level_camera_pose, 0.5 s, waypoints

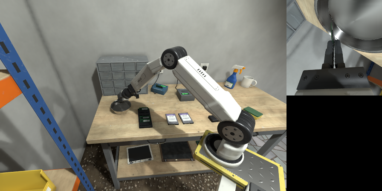R -174 507 703, -60 73 33, 27 57 -77, 2. Camera 586, 0 55 83, 100 0 0
R457627426440573533527557423002

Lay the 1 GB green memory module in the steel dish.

R457632424440573533527557423000
